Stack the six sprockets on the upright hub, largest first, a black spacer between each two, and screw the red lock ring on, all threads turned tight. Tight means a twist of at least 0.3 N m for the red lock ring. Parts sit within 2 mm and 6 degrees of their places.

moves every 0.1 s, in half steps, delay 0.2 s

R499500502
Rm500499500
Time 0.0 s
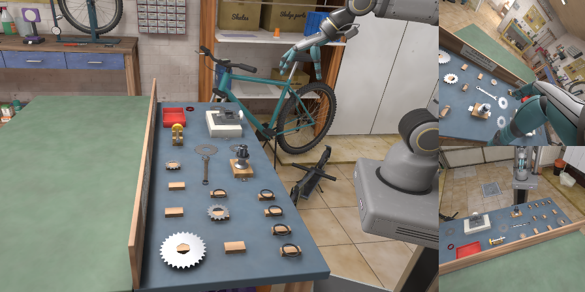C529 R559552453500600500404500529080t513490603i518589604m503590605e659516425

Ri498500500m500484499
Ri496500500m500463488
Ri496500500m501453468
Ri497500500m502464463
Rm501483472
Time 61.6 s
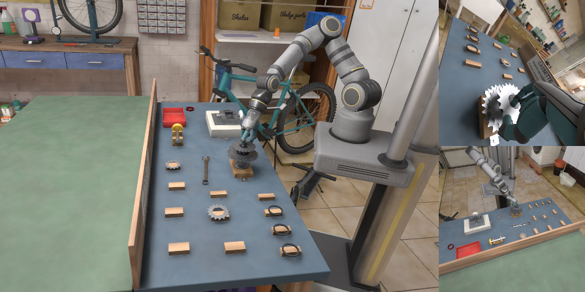C529 R531619473501600499436500423011t514522591i515554592m505537553e600534536

Rt499492500i498511500m500499503
Rt498490500i498516499m500499506
Rt498492500i497517499m500499506
Ri497515499m500500505
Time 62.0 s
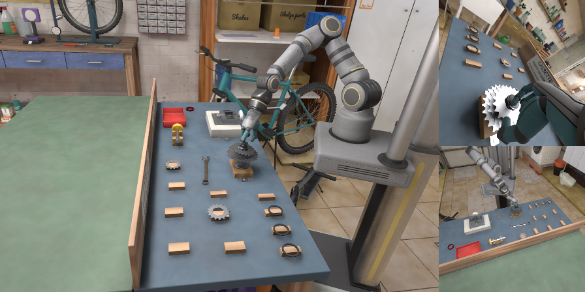C529 R531619473501600499436500423019t514516591i515560591m505537555e600534536

Rt500499500i497515500m500500504
Ri497515501
Ri497515501
R493496496i497516501
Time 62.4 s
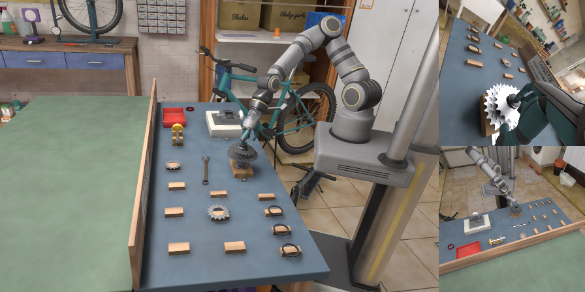C529 R532619473501600499436500423027t512510591i514564589m505536561e600534537

R493492496i497517501
R493488496i497517502
R492482491500500500500i497518501
R500476487i499504501
R507472469500498500500i501491501
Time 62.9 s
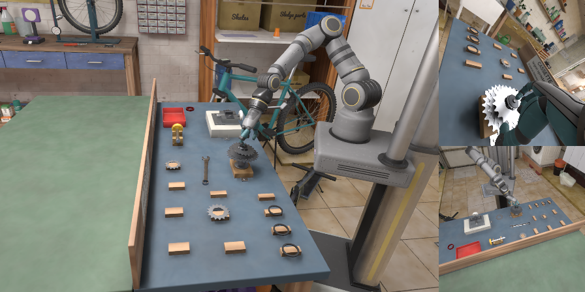C529 R531618472501600499436500423035t512510591i511580591m505536562e600534537

R517476436500494500500i501488500
R526488406500490500500i501490500
R531500382500488500500
R534512372500488500500
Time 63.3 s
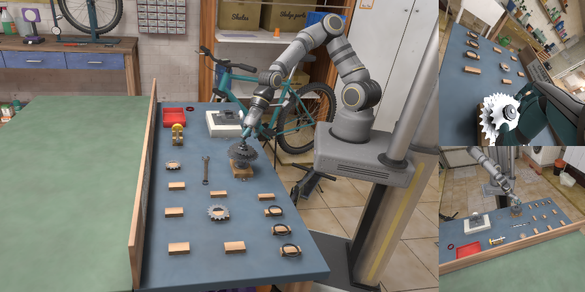C529 R533615465501600499438500422030t512510591i513571592m505536562e599531532

R536520367499486502500
R536528367499484502500
R536534367499484502500
R535542369501484502500
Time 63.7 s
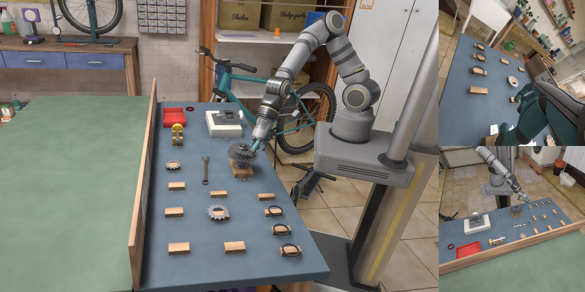C529 R539617445501600499443500418029t512510591i513569592m505536562e594528518

R535548370501484502500
R534556379499486502500
R531564390499486502500
R526564412
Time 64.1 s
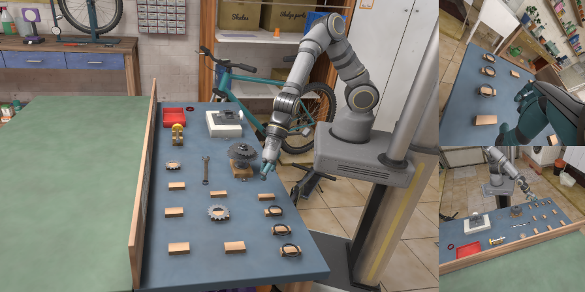C529 R544625425500600500450500413029t512510591i513569592m505536562e588529501

R518558439500492500500
R511544464
R505526485
hold
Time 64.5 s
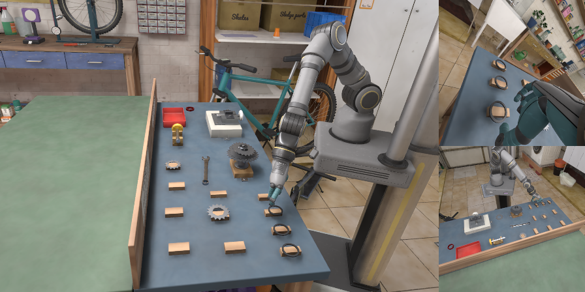C529 R547634413500600500454500411029t512510591i513569592m505536562e585534488

hold
hold
hold
R500506500
R499514502
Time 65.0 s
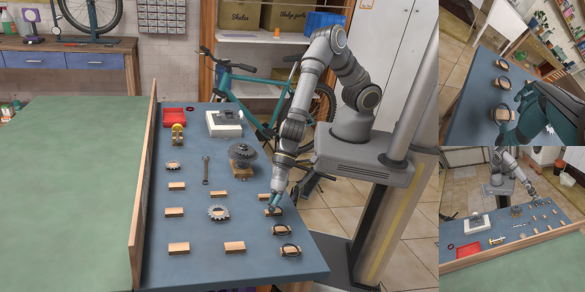C529 R547636412500600500455500411029t512510591i513569592m505536562e585534486

R501522502
R501522502
R501520502
R499514502
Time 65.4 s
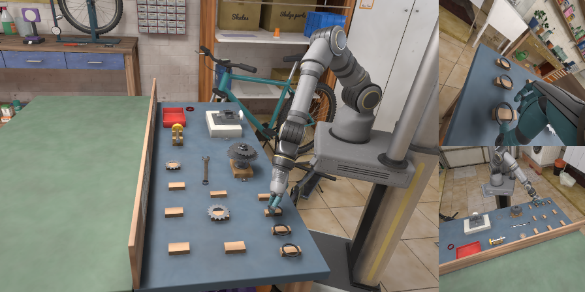C529 R547638412500600500455500411029t512510591i513569592m505536562e584535484

R499510502
R499504502
hold
hold
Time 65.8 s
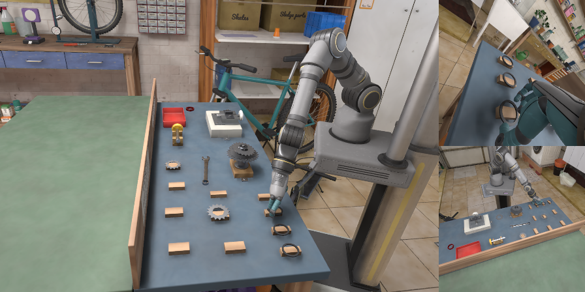C529 R547640412500600500455500411029t512510591i513569592m505536562e584536483

hold
hold
R501498502
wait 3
Rt501503500i501497500
Rt502510500i501492500
Rt502512500i502488500
Rt500502499i500499499
Rt500502498i500498498m500500498
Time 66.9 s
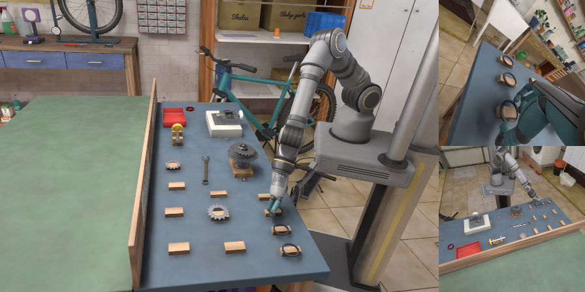C529 R548640412500600500455500411022t513515591i513564592m505536562e584536483

hold
Rt500503499i500496499m500500497
Rt500504499m500500497
Rt500504500
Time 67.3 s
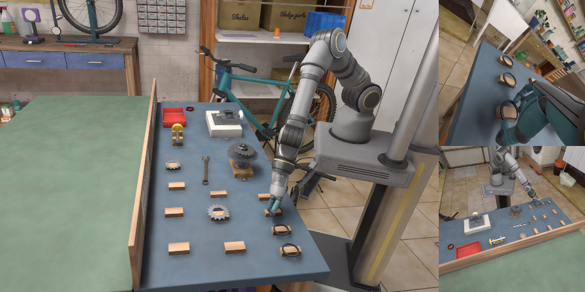C529 R548640412500600500455500411022t514515590i513564591m505536560e584536483

Rm500500497
R499496504
R499484504m500500498
R498468508499502502500
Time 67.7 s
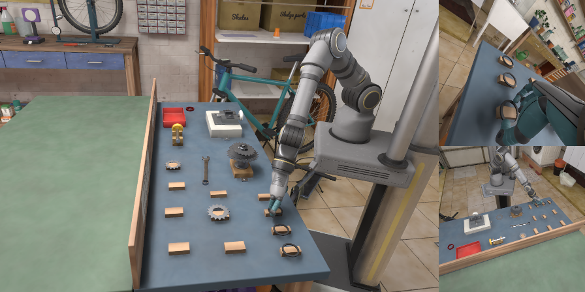C529 R548640412500600500455500411022t513515590i513564591m506536557e584536483

R493446523499504502500m500501498
R485428543500508500500
R474416572500514500500
R466414594500518500500e527466604
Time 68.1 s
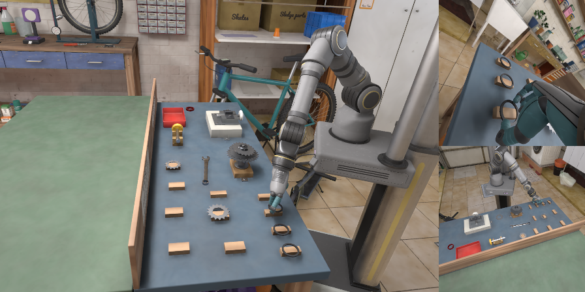C529 R547635414500600500454500411022t513515591i513564591m506537555e586533488

R460422611500522500500i501495499
R457430623500524500500t500505499m500500499
R453440628500524500500t500506498i501494498
R452450634501526498500t500507498i501493498m500501499
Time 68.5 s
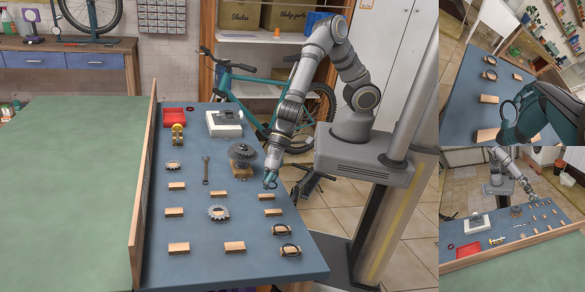C529 R542623427500600500445499416023t513515591i513564591m506537554e591528504

R451460636501524498500t501508498i501492498
R451468638501524498500t501509498
R452480634500522500500t501507498i501493498
R455492622500518500500t500504499i500496499m500500499
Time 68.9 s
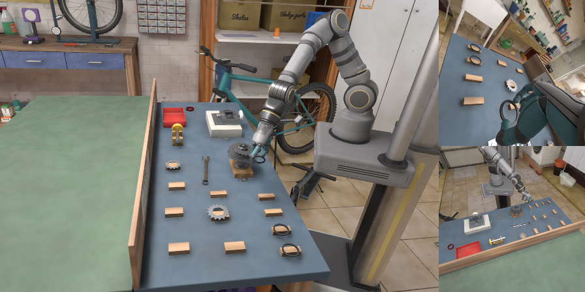C529 R534615447500600500435500424023t513515591i514564591m505538553e596526518

R466508594500514500500t500503499
R477520564m500499500
R489520536m500499501
hold
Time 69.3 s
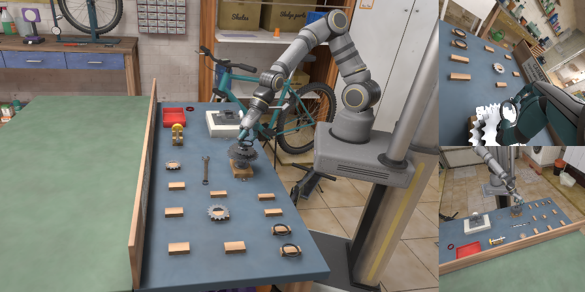C529 R528614465500600500428500430023t514515591i513564591m506538552e599528526

hold
R499502502
hold
hold
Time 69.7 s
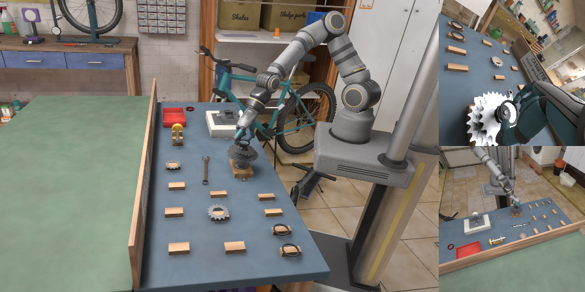C529 R527616468500600500427500431023t514515590i513564591m506537553e598529527

R500504500500508500500
R500508500500516500500
R502512499500522500500
R502512499500522500500
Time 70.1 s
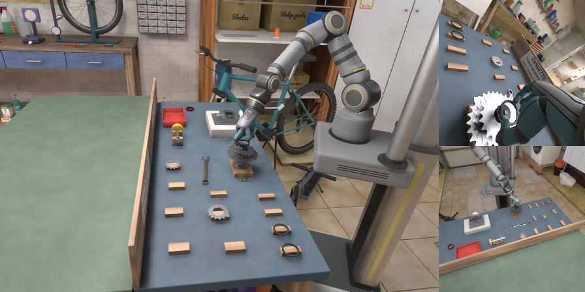C529 R527617468500600500426500432023t514515590i513564591m506537553e598528525

R500512500500516500500
R500512500
R499512502
R499512502
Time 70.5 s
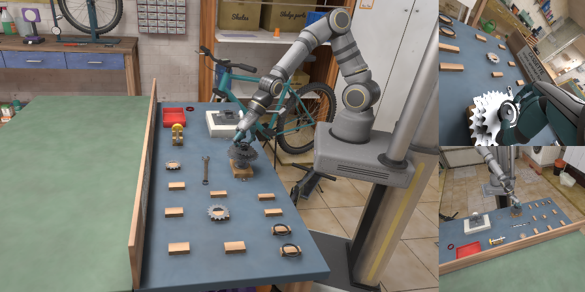C529 R527619467500600500420500441023t514515590i513564591m506537553e599525519

R499512502
R499512502
R500512500
R499512502
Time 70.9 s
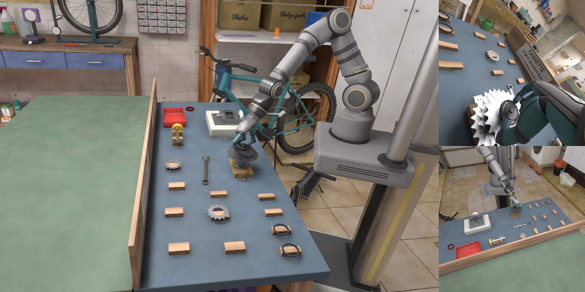C529 R527621467500600500419500441023t514515590i513564591m506537553e598525518

R499512502
R499510502
hold
hold
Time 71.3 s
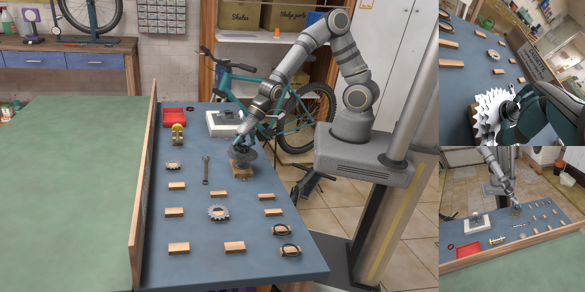C529 R527623467500600500419500441023t514515590i513564591m506537553e597526517

hold
hold
Rt500502500i501498500
R500496500t500499500i500499500
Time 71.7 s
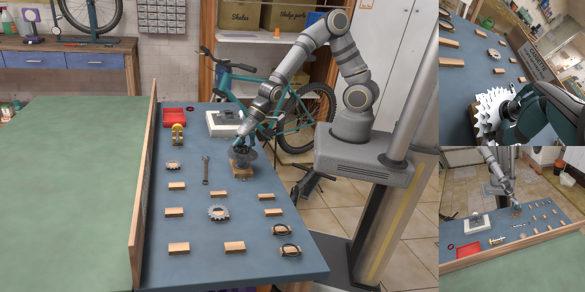C529 R527623467500600500419500441023t514515590i513564591m506537553e597526517

R500482500i500501500
R501466502t500498500i500502500
R504450516499504502500t499498500i499503500
R507446533500506500500t500498500m500499504
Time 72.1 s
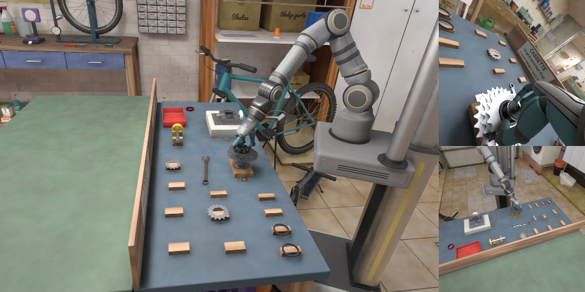C529 R527622467500600500419500441023t513514590i513564592m506537553e598525518

R511464568500514500500t500498500m500499506
R514492600500520500500i500501500m500499506
R517522624500528500500m500500505
R519542633500532500500
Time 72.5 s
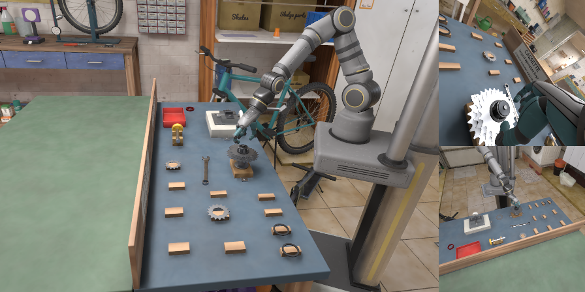C529 R528615473500600500417500445026t513512591i513567592m506536558e605523522

R519560631500534500500m500501502
R519572627500534500500
R517584611500532500500
R515590596501528498500
